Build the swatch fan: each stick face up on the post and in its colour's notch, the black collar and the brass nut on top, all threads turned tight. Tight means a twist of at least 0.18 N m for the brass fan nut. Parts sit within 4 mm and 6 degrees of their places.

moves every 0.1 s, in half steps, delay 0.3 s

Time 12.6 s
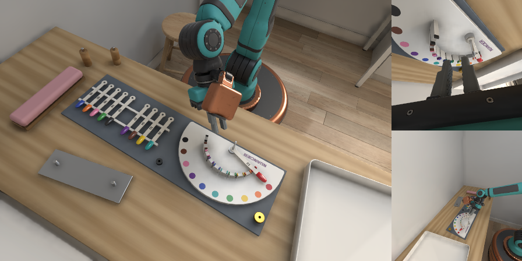C556 R523639346526581448589499545016

R367500589500550502500
R367500588500550502500
R366500589501550502500
R365502590501550502500
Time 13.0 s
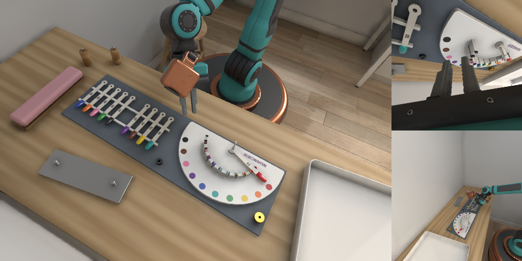C556 R505639357514581443597499524016

R365502590501548502500
R367500590501550502500
R366500588502550503500
R366500588502550503500
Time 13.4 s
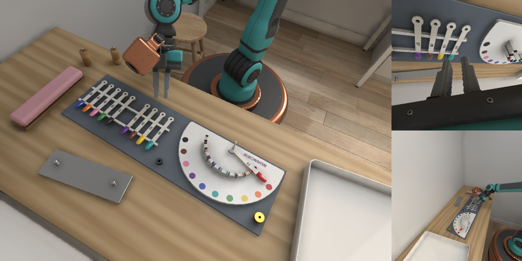C556 R482639372497581441600499494016

R364508586503548503500
R365518581501546501500
R375540561501540501500
R392562540502530501500
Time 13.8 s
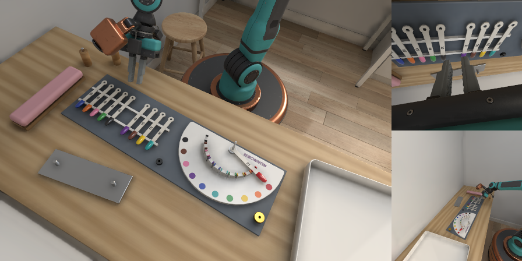C556 R461640386482581444595499468016

R422570514502518501500
R451566498
R477544492
hold
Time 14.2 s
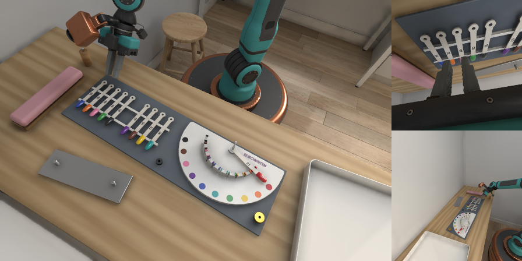C556 R442646395472581449587499450016

hold
R502500501
hold
hold
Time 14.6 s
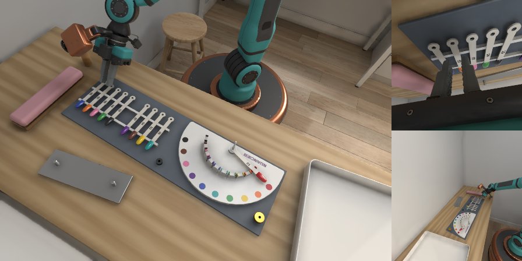C556 R437653394470582450585500448016

R499512494
R496524488
R492532486
R494530487
R497522493
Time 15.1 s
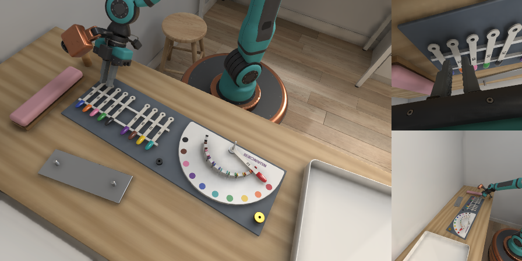C556 R437654394470582450585500448016

hold
hold
hold
hold
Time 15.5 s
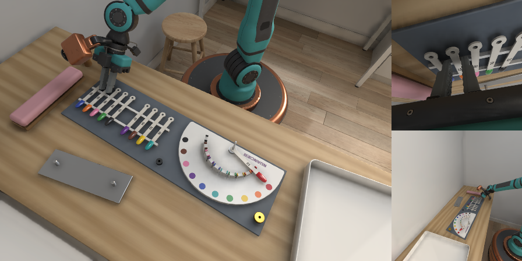C556 R436659391470582450585500448016

R502498501500500500491
hold
hold
hold
hold
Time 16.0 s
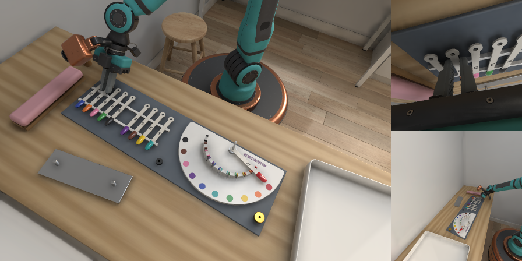C556 R436659391470582450585500448012

hold
R502474501
R506448499500498500500
R521414489499492502500
R544396476499486502500
R575400458499476502500
R604418442500468500500
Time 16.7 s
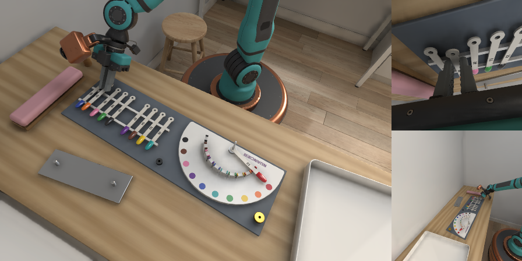C556 R436655391470582450586500448011

R624448431500464500500
R636470423498460499500
R642486421498460499500
R644494421499460499500
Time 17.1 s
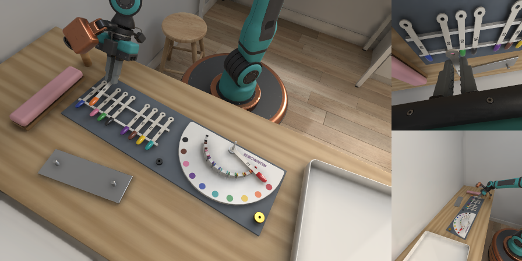C556 R445642386475581448590501457011

R644496422499460499500
R644496422499458498500
R644498422500458497500
R646500423499458498500
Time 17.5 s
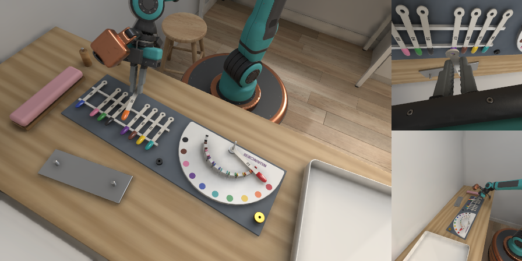C556 R466639374486582444597501477011

R645500423498460497500
R647500423498458496500
R645498422498458496500
R646498423499458498500
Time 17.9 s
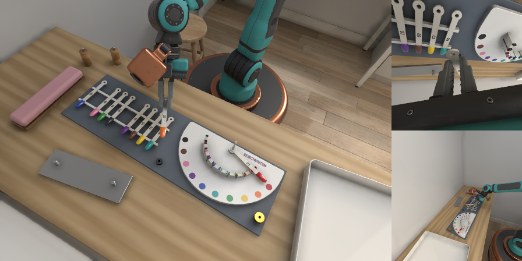C556 R491639360500582443600501501011

R646498424499460498500
R644500426499462498500
R640502427500466498500
R631506430498474498500
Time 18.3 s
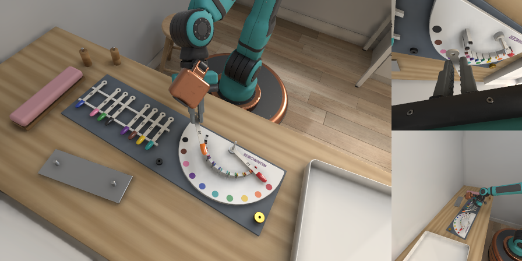C556 R513639348513582444597500522011

R602516444498482498500
R571526462
R541524480
hold
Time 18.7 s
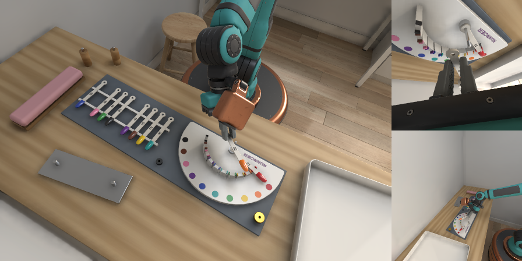C556 R534639336522582447592500539011

hold
hold
hold
R500506502
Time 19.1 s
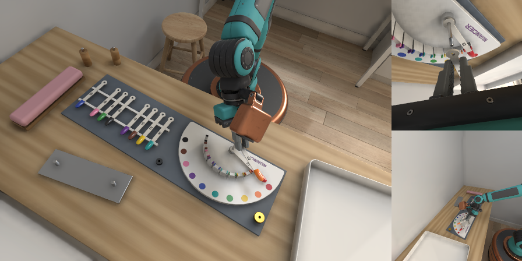C556 R540642333524582447591500541011

R500512502500502500500
R500516502
R500514502
R500512500500500500500
R500510500
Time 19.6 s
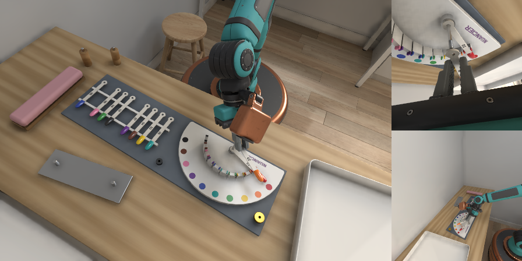C556 R541644333524582447591500541011

hold
hold
hold
hold
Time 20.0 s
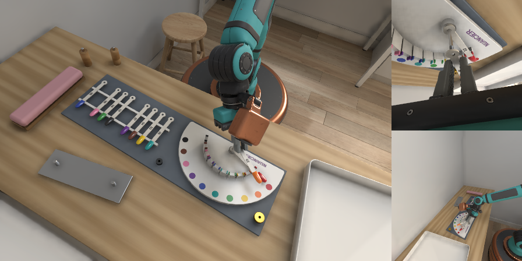C556 R541646333524582447591500541011

R500510502
R500518502
R500528502
R502530502
R502530500
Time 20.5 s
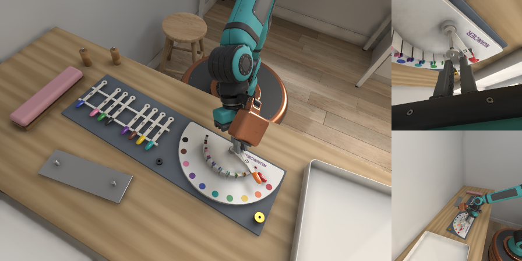C556 R541647333524582447591500541011

R502528500
R502522500
R502516500500500500510
R500508500500500500505
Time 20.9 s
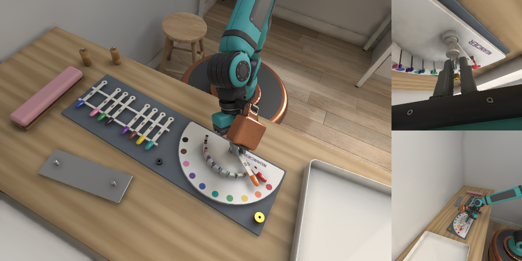C556 R541652333524582447591500541011

R500504502
hold
hold
hold
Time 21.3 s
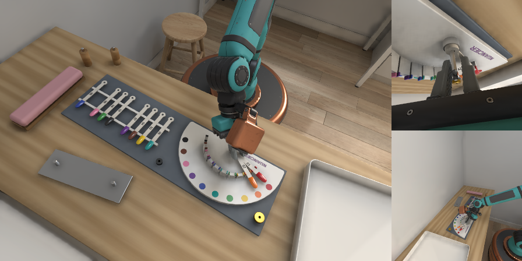C556 R541655332524582448591500541016

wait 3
R500478502
R498454502500502500500
R488426510500508500500
R475412521500518500500
R448424539500530500500
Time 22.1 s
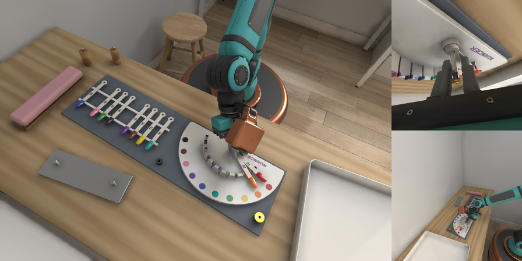C556 R541655333524582448591500541016

R426446554500540500500
R411470565500546500500
R402484569500548500500
R400494573500550502500
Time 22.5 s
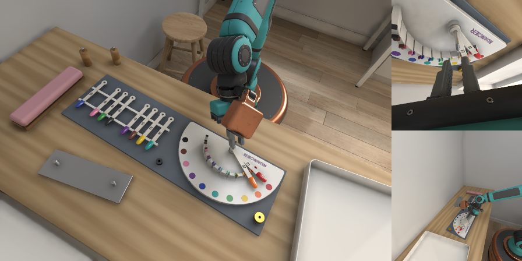C556 R536642336519582446595499532016

R399498572501550502500
R398500575503550501500
R398500575503552501500
R398500575503552501500
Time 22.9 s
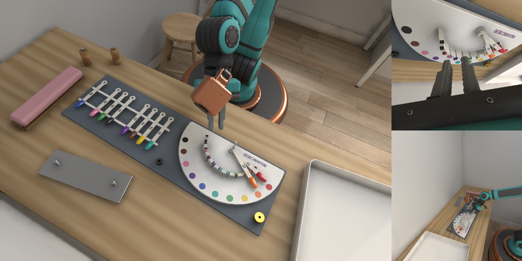C556 R521639346505582442600499507016

R397502573502552503500
R396508571502552503500
R396520566503550503500
R403542549501544501500
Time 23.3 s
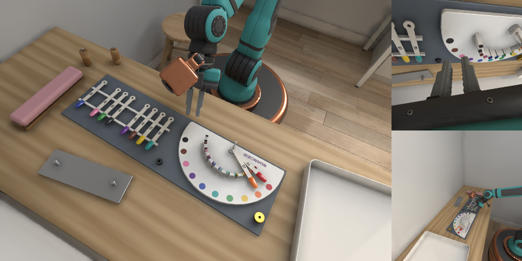C556 R505640358490582444598498480016

R414562529501538501500
R436568510
R458562496500514503500
R478542493501506503500
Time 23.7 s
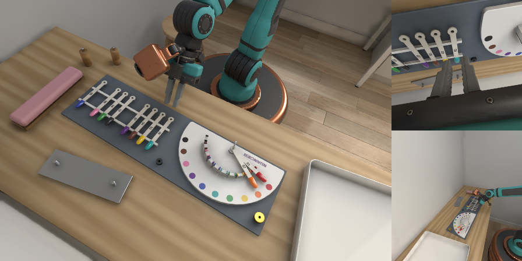C556 R489643367476582449589499455016

hold
hold
hold
hold
